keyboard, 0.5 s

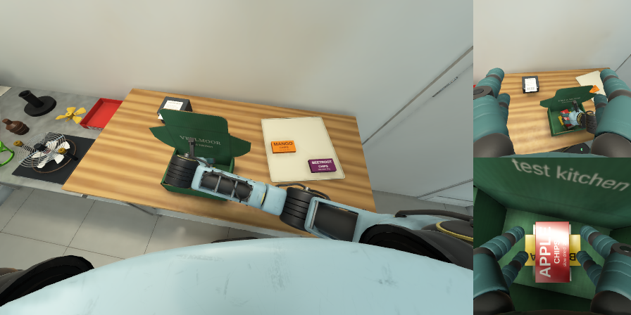R -135 569 287, -2 86 50, 100 0 4, 66, tips 19 -41 131, 19 41 131, -19 41 131, -19 -41 131. L -346 86 218, 40 39 83, 92 -13 -38, 112, tips 19 66 131, 19 -66 131, -19 -66 131, -19 66 131. Base. Head -5 60. Camera 647, 0 87 49, 100 0 0

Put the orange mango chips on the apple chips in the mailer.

R> d79 r37 s20 i3 q3 j1 z46 thumb 0 -25 0 index 0 24 0 middle 0 24 0 ring 0 -25 0
